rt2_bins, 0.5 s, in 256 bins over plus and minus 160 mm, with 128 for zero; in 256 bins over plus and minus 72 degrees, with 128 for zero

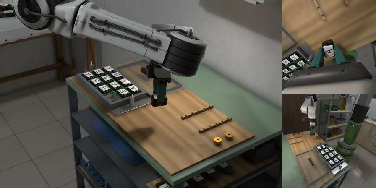R 715 49 127, 0 0 -100, -25 -97 0, 36. Base. Camera 73 -993 871, 41 75 -52, 88 -47 1

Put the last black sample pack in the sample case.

0 114 156 128 128 128 165 162 128 128 128
